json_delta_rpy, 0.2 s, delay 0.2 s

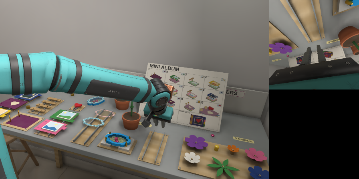R 482 -410 90, 47 -15 -87, 30 95 0, 20. Camera -315 -360 595, 91 8 -40, 11 -99 5

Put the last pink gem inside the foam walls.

{"arm": {"position": {"x": 12.5, "y": -44.4, "z": -4.9}, "rotation": {"roll": 0.2, "pitch": 0.3, "yaw": -7.4}}}
